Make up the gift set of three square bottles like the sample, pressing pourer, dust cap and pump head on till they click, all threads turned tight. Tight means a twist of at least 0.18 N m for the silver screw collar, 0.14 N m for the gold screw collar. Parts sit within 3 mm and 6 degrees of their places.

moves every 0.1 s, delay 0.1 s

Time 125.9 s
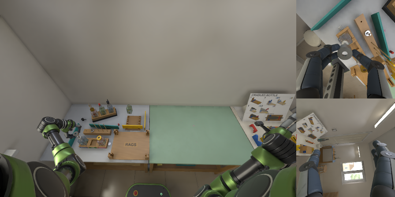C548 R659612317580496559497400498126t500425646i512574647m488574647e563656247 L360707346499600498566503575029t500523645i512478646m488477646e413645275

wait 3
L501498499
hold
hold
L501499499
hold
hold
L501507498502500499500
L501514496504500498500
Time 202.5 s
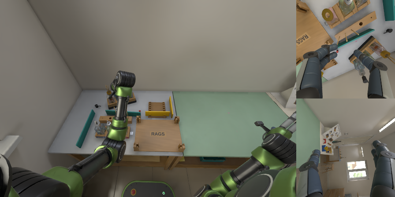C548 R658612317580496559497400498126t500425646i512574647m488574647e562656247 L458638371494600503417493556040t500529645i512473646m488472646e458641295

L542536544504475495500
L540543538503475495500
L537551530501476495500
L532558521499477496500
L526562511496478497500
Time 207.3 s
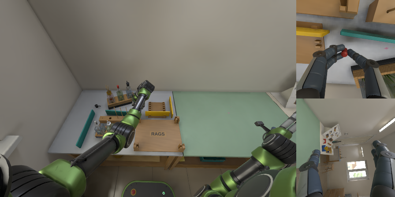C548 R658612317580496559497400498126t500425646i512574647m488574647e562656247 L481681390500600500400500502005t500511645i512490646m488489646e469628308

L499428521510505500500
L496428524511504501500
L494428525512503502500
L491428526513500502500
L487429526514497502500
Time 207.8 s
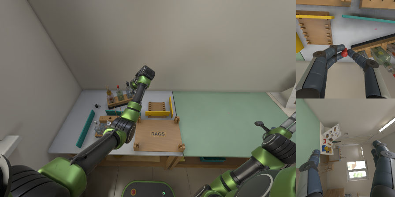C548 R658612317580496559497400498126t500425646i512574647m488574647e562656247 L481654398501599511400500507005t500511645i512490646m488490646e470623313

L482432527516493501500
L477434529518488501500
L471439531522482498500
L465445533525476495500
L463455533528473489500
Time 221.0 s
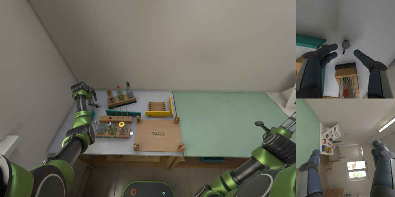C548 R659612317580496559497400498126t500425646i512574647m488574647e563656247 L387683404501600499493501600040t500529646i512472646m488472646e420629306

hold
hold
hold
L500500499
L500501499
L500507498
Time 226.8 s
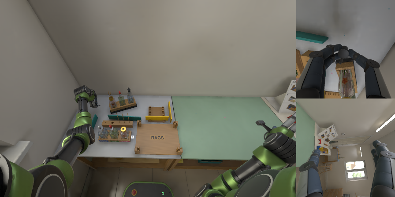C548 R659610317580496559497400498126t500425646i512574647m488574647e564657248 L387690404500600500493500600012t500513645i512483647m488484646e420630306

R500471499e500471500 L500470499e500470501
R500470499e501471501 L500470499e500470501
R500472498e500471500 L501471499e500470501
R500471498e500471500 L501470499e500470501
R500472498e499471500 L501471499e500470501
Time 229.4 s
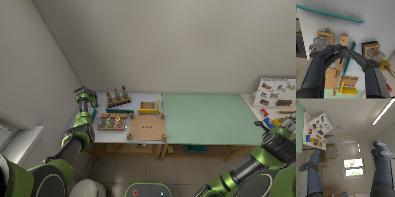C548 R658612318580496559497400498126t500425646i512574647m488574647e562656247 L386691405500600500493500600012t500513645i512483646m488485646e420628308

hold
hold
hold
hold
hold
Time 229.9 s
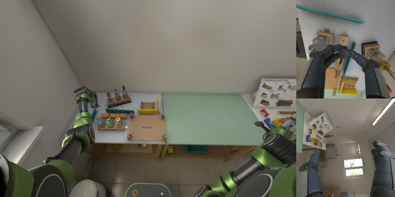C548 R658612317580496559497400497126t500425646i512574647m488574647e562656247 L387691405500600500493500600012t500513645i512483646m488485646e420629307

hold
hold
hold
hold
L503491493500509500500
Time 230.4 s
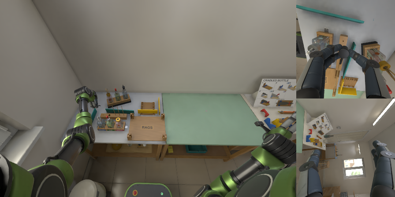C548 R659612317580496559497400498126t500425646i512574647m488574647e563656246 L387692404500600500493500600012t500513645i512483646m488485646e420629306

L505486487500519500500
L507483480499531500500
L509485474499539500500
L510489471499545500500
L511491469500547500500
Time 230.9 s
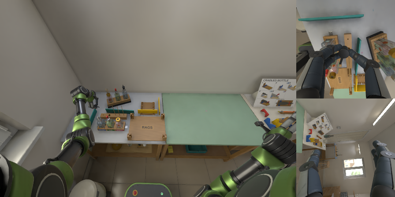C548 R658612317580496559497400498126t500425646i512574647m488574647e563656247 L389688400500600499518501598012t500513645i512483646m488485646e420632303

L512494469500548500500
L512495469499548500500
L512497469499549500500
L512498469499548500500
L511499471499546500500
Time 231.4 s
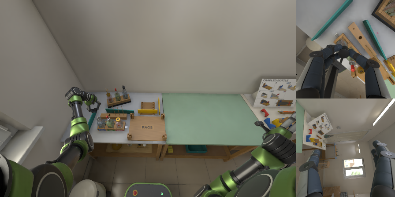C548 R659612317580496559497400498126t500425646i512574647m488574647e563656247 L393685388498600499573502568012t500513645i512483646m488485646e419635299

L510498474499541500500
L507498479499533500500
L506499483499525500500
L504500489499516500500
hold
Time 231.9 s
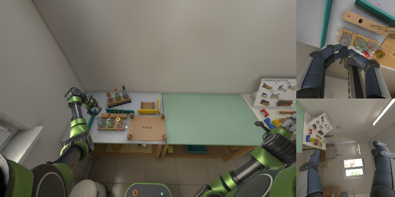C548 R658612317580496559497400498126t500425646i512574647m488574647e563656247 L397685378497600500598503520012t500513645i512483646m488485646e419636298

L501499497
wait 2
L500499499
L500500499
L500506498501499500500
L500513498502497500500
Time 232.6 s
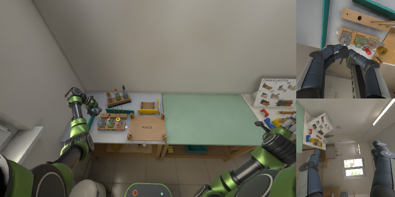C548 R658612317580496559497400498126t500425646i512574647m488574647e563656247 L397685378497600499599503515012t500513645i512483646m488485646e419636298

L500518497502497501500
L500518497
L500513498
hold
Lt500489496i500512495
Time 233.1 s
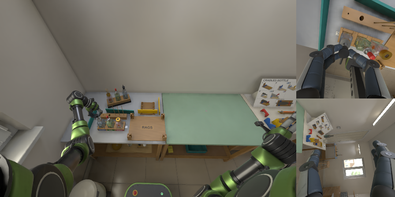C548 R658612317580496559497400498126t500425646i512574647m488574647e563656247 L397691377497600501598503517012t500513645i512483646m488485646e420637296

hold
hold
hold
L500500499501499500500
L500504499
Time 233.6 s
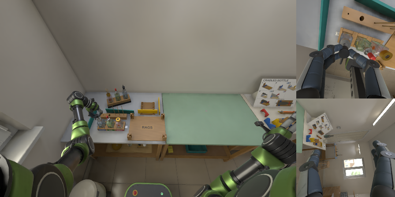C548 R658612317580496559497400498126t500425646i512574647m488574647e563656247 L397692377496600501598503518012t500514646i512484646m488485646e420637296

L500508499
L500511499
L500513499
hold
L500510498
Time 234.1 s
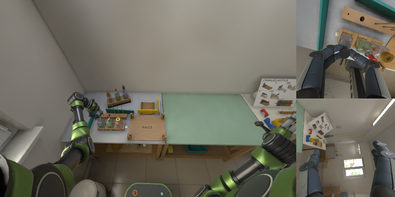C548 R658612317580496559497400498126t500425646i512574647m488574647e562656247 L397694378496600502598503518011t500514646i512484646m488486645e420638296

L500508498
hold
hold
hold
L499500498t500488495i500510497m500506499
L499493498
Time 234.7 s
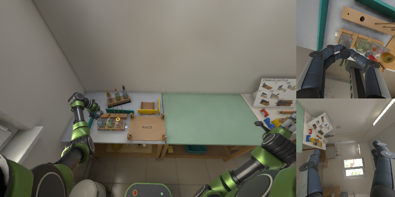C548 R658613318580496559497400498126t500425646i512574647m488574647e562656247 L397695378496600502598504518011t500514646i512485645m488486645e420638296

L499487498500500498500
L499483498501500497500
L499481498503500493500
L498483498504500490500
L498486498505499487500
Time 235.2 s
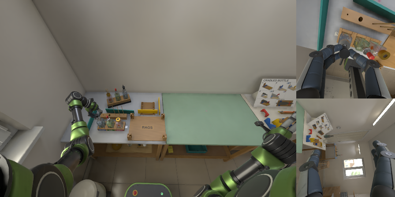C548 R659612317580496559497400498126t500425646i512574647m488574647e563656246 L397690377500600503598499518012t500513645i512484646m488485646e420638295

L498487499506499486500
L498490499505499487500
L498492499504500490500
L499495498503500494500
hold
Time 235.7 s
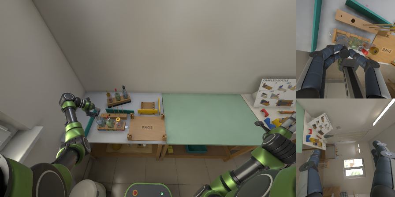C548 R659612317580496559497400498126t500425646i512574647m488574647e563656247 L396686377516598510597482519012t500513645i512484646m488485646e416637294

hold
hold
Lm500508497
hold
L500501499499500500500
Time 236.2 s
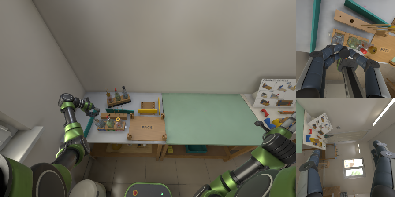C548 R658612317580496559497400498126t500425646i512574647m488574647e563656247 L396686377518598511596480518012t500513645i512484646m488485646e415637294

L502506500497499502500
L503512501494497503500
L504517502493497504500
L503518501494497504500
L502513501
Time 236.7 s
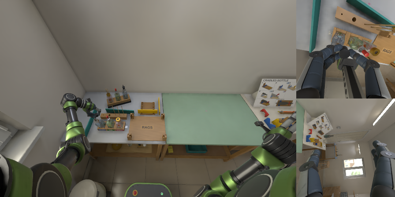C548 R659612317580496559497400498126t500425646i512574647m488574647e563656247 L397690378515599506596484522012t500513645i512484646m488486646e415636296

L501507500
hold
hold
hold
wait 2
L500500498500500501500
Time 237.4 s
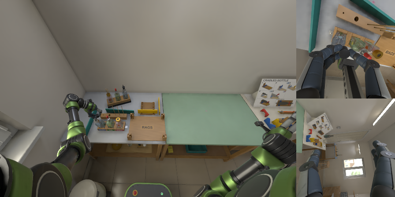C548 R659612317580496559497400498126t500425646i512574647m488574647e563656247 L397693378513599504596487523012t500513645i512484646m488486646e416635296

L500503498
L500508498
L500511499
L500512499
L500509499
hold
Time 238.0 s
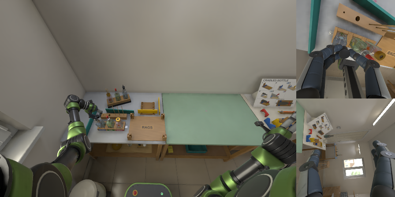C548 R658612317580496559497400498126t500425646i512574647m488574647e563656247 L397696378512599504596487523012t500513645i512484646m488486646e416635297

hold
hold
hold
Lt500494498i500506499m500504499
Lt500499500i500501500m500501500
Lt500502500i500499500m500498500
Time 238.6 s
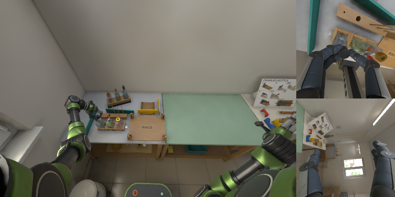C548 R658612317580496559497400498126t500425646i512574647m488574647e563656247 L397697378512599504596487523012t500513645i512484646m488486646e416635297

Lt500502500i500497500m500497500
Lt500503500i500496500m500496500
Lt500510500i500492500m500490501
Lt500511499i500492500m500487501
Lt500507499i500496500m500485501
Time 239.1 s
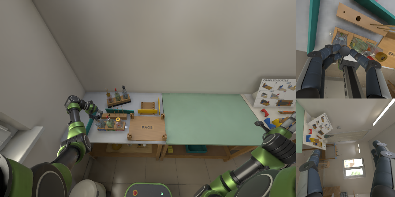C548 R658612317580496559497400498126t500425646i512574647m488574647e563656247 L397697378512599503596487523021t500519646i512479646m488483646e416635296

Lm500486501
Lm500488501
Lm500490501
Lm500491501
hold
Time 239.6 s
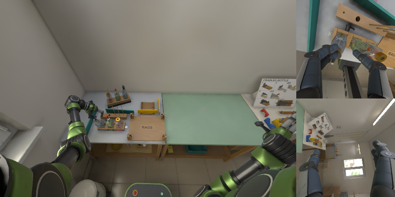C548 R658612317580496559497400498126t500425646i512574647m488574647e563656246 L397697378512599504597487523035t500526645i512474646m488473646e416635296

hold
L499496497
L499487497m500492502
L499479497
L499473498m500495501
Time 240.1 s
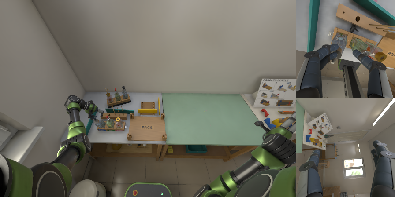C548 R658612317580496559497400498126t500425646i512574647m488574647e563656246 L397697378512599504597487523036t500526645i512474646m488472646e416635296

L495475499499500502500m500503500
L488482498498500506500m500508499
L482489498497500509500m500508499
L480495497497500510500
L484497498498500508500
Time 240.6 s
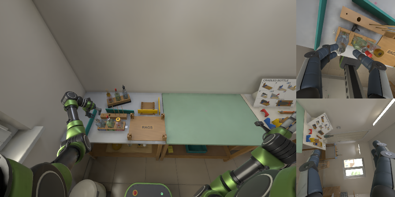C548 R658612317580496559497400498126t500425646i512574647m488574647e563656247 L394688377508600502597492523036t500526645i512474646m488472647e416635297

L490499497
L495499498499500503500
hold
L500499499
hold
